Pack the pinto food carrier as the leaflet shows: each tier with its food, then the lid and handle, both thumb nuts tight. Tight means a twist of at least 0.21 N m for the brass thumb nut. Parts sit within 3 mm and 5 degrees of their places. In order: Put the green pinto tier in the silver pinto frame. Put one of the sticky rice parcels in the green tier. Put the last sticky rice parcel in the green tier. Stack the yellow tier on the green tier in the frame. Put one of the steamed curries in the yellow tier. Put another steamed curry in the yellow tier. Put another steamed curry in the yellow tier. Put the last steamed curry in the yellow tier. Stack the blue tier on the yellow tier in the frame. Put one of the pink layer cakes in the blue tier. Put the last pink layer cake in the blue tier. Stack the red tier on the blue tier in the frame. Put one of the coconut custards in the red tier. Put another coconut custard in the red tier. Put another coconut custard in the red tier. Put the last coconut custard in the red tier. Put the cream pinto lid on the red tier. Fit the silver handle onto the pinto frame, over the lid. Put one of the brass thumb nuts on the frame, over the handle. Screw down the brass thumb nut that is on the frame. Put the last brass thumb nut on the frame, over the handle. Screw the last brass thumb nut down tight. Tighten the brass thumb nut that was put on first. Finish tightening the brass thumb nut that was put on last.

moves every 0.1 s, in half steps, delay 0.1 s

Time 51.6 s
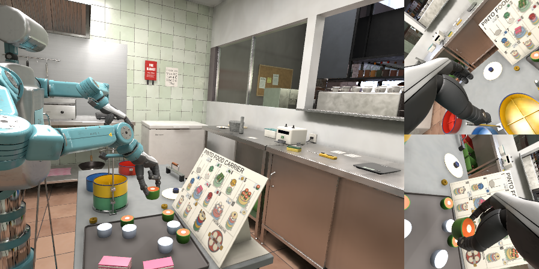C510 R457580446529594485547500588027t515517624i515574625m506545563e401533368 L407550507502600504415504447081t515501624i521405625m504405625e363503564

R431448575500494500500 L455568570500504500500e452536573
R431446575500494500500 L458576566e450538566
R431446575500494500500 L459580563499502498500
R431448575501494502500 L461582563499502498500
R431448575499494502500 L461584561500504500500
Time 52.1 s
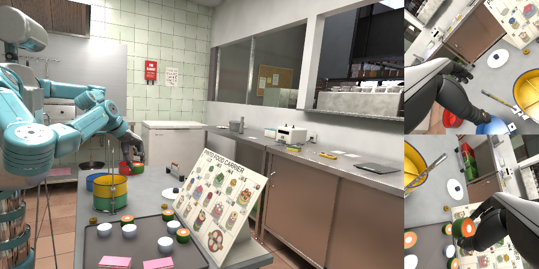C510 R440568464530594486542500591027t515517624i515574625m506545563e407539379 L396566523503600504414504449081t515501624i521405625m504405625e352511578

R431446575 L462584558500504500500
R431446573500496500500 L462584558498502499500e433532541
R431448573500494500500 L464586558498502499500e433530537
R436450569500494500500e530480610 L470590550499502498500e444534524
R442456562e531456591 L477594537e460540511
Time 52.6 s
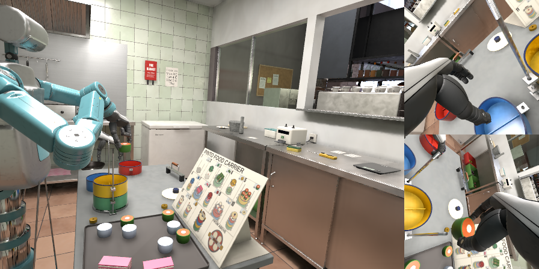C510 R422554484530595488538500592027t515517624i515574625m506545563e417542406 L386589539503600503413504451081t515501624i521405625m504405625e335521590

R466472536500498500500e523460552 L487580520e477536500
R489492511e509482516 L494560508e492530494
R500500500 L500532500
hold
L500500500
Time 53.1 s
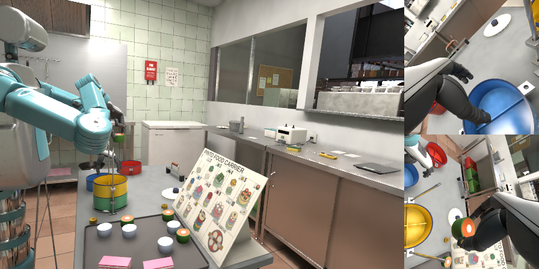C510 R414548492530595488537500593027t515517624i515574625m506545563e421535419 L383607544504600503413505452081t515501624i521405625m504405625e329530590

hold
R500506500 L500500500
R500532500e501500481
R500562500e495508468
R502586499
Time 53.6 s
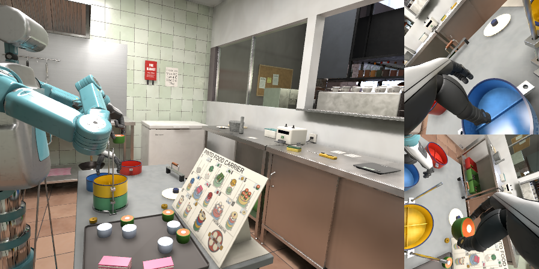C510 R414552492530595488537500593027t515517624i515574625m506545563e421536415 L383607544504600503413505452081t515501624i521405625m504405625e329530590

R500598500
R498604501501498502500
R500606500
R499606498
R499604498
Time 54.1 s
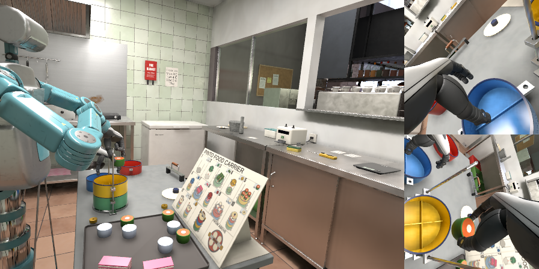C510 R414576492529595488536501593027t515517624i515574625m506545563e415546408 L383607544504600503413505451081t515501624i521405625m504405625e329530590

R500598500
R500590500
R498566501
R498542501t501509499i500492499
R500520500t500503500i500497500
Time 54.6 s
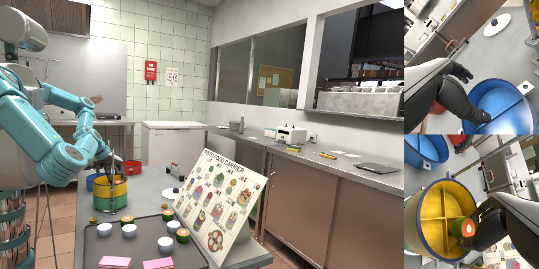C510 R414601492529595488536501593027t515517624i515574625m506545563e407556404 L383607544504600503413505451081t515501624i521405625m504405625e329530590

R500508500t500499500i500501500
Rt500499500
Rt500498500i500502500
R500500500t500498500i500502500
Rt500497500i500503500
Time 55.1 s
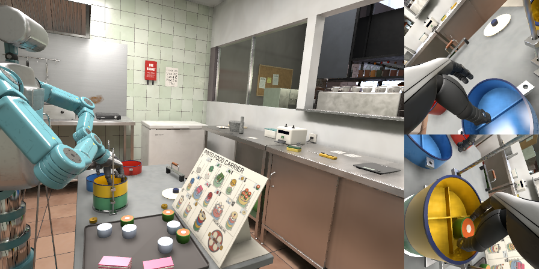C510 R414603492530595488536500593030t515515625i515576625m506545563e407556403 L383607544504600503413505451081t515501624i521405625m504405625e329530590

Rt500498500m500500502
R500494500t500499500i500502500m500499506
R500468500m500498507
R500438500t500501500m500499507
R502412499m500500505
